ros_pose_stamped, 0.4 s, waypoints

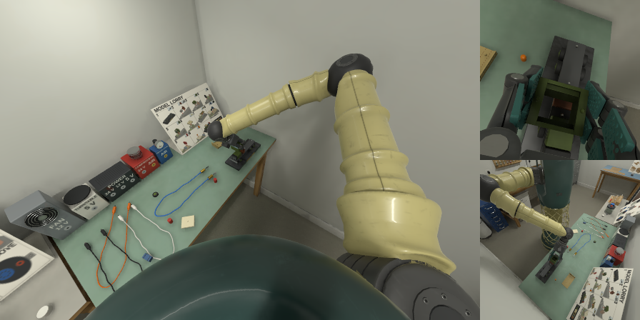R 778 -160 875, 42 -48 -77, -74 -67 1, 53. Base. Camera 126 -19 1487, 64 -15 -75, -23 -97 0
pose: {position: {x: 0.7783, y: -0.1597, z: 0.8754}, orientation: {x: 0.861, y: -0.380, z: 0.307, w: 0.142}}
gripper: {position: 0.0531}
base: {forward: 0.0000, left: 0.0000, turn_left: 0.000}

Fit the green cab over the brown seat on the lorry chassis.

pose: {position: {x: 0.7767, y: -0.1826, z: 0.8717}, orientation: {x: 0.861, y: -0.380, z: 0.307, w: 0.142}}
gripper: {position: 0.0434}
base: {forward: 0.0000, left: 0.0000, turn_left: -0.001}
